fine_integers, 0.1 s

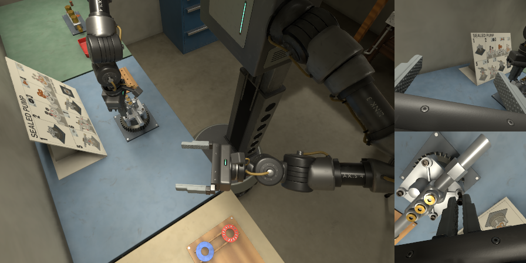R 530 -40 143, 0 0 -100, 46 89 0, 9. L 457 332 304, 84 -54 -7, -55 -84 -5, 110. Base. Camera 553 571 868, -26 -47 -84, -88 48 1
53004,-4018,14308,-7372,-30503,53,876,45690,33198,30422,19698,-6394,18660,11000,0,0,0

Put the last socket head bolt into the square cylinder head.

53001,-4137,13994,-7375,-30503,48,3,45688,33187,30423,19700,-6399,18661,11000,0,0,1
